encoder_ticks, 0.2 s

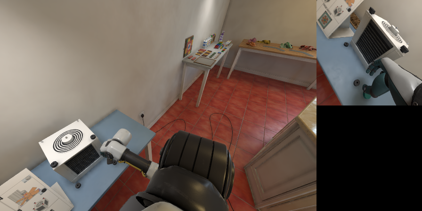R joints -4 11 110 18 -69 -11, 419 -254 100, 0 0 -100, 97 25 0, 34, tips 15 22 124, 24 71 125, 6 71 125, -10 40 66, -22 39 59. Torso joints 446. Base. Head -64 42. Camera 27 -79 795, 33 -67 -67, -90 -44 0
2000,2173,3298,2251,1265,1922,34,15,22,124,24,71,125,6,71,125,-10,40,66,-22,39,59,446,0,0,2048,1321,2526

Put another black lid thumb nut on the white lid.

2002,2183,3258,2301,1294,1851,34,14,22,125,24,71,125,6,72,125,-10,40,66,-21,39,59,446,0,0,2048,1323,2526
